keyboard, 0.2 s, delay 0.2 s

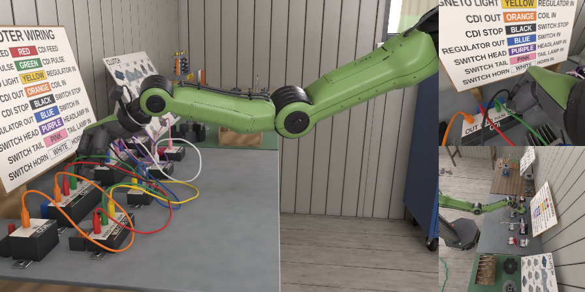R -286 283 805, -41 83 -39, -69 0 72, 0, tips 14 35 124, 16 56 125, 7 43 68, -10 41 60. Base. Camera 358, 0 28 96, 100 0 0

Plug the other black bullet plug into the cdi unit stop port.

> f6 middle 0 0 -1 ring 0 1 -2
